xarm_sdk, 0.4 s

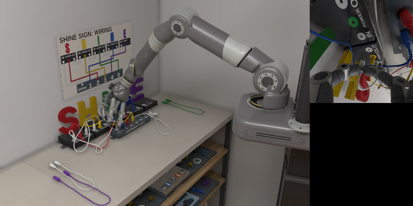R 820 -114 95, 53 28 -80, -67 72 -19, 4, tips 0 -14 161, 30 126 155, 0 13 159, -30 126 156. Base. Camera 57 1248 804, 31 -86 -40, -94 -34 -1
arm.set_servo_cartesian([819.8, -114.5, 94.7, -166.8, 34.7, -129.2])
arm.set_gripper_position(20)
arm.move_thumb(0.0, -14.3, 160.8)
arm.move_index(30.3, 126.4, 155.3)
arm.move_middle(0.0, 12.6, 158.8)
arm.move_ring(-30.3, 125.9, 155.5)
base.move(0.0, 0.0, 0.0)

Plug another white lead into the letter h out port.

arm.set_servo_cartesian([811.4, -107.1, 79.7, -166.8, 34.7, -129.3])
arm.set_gripper_position(0)
arm.move_thumb(0.0, 12.0, 139.3)
arm.move_index(30.3, 126.5, 154.9)
arm.move_middle(0.0, -21.6, 133.0)
